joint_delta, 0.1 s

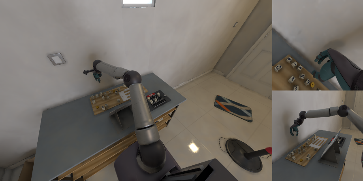R joints 14 60 46 47 -47 47 13, 799 70 971, 0 0 -100, 99 16 0, 30, tips 15 24 124, 24 69 125, 6 70 125, -10 40 66, -22 39 59. Torso joints 628. Base. Head -31 44. Camera 13 112 1517, 61 -37 -70, -51 -86 0

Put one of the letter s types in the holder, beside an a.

R469537447512475443572501t500500500i500500500m500499500r500500500l500500499 B500500500
